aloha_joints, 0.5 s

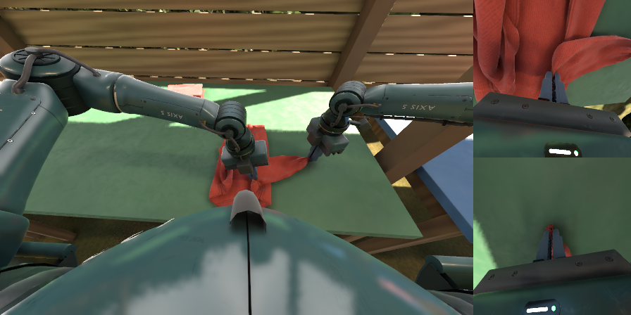R joints 104 49 -117 108 -87 72 -50, 441 -231 31, 1 -1 -100, -96 -28 -1, 5. L joints 94 20 -105 112 -91 59 -89, 358 -33 30, -1 -29 -96, 0 -96 29, 4. Torso joints 313. Base. Head 3 52. Camera 105 4 435, 62 3 -78, 5 -100 0
[1.642, 0.354, -1.839, 1.952, -1.593, 1.026, -1.558, 0.03, 1.817, 0.860, -2.046, 1.881, -1.520, 1.253, -0.875, 0.04, 0.313, 0.000, 0.000, 0.000, 0.050, 0.901]

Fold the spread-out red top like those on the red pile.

[1.642, 0.355, -1.839, 1.953, -1.594, 1.025, -1.558, 0.01, 1.843, 0.818, -2.014, 1.840, -1.483, 1.306, -0.970, 0.05, 0.313, 0.000, 0.000, 0.000, 0.051, 0.901]
